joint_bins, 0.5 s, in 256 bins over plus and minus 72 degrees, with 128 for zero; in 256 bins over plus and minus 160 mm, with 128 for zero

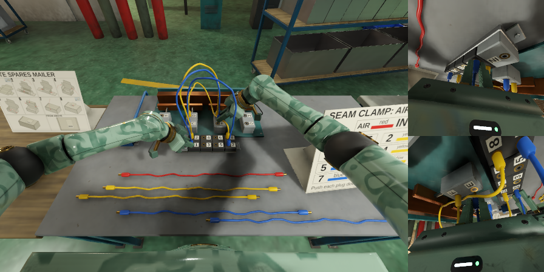R joints 63 20 -59 63 102 -77 -25, 600 -69 99, 16 57 -81, -96 27 0, 14. L joints 60 36 -79 98 74 -56 17, 495 58 59, 30 -50 -81, 86 51 0, 14. Torso joints 393. Base. Head 0 52. Camera 124 0 573, 62 0 -78, 0 -100 0

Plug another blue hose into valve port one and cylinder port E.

127 126 128 125 127 130 125 0 128 128 128 128 128 128 128 0 128 128 128 128 128 128
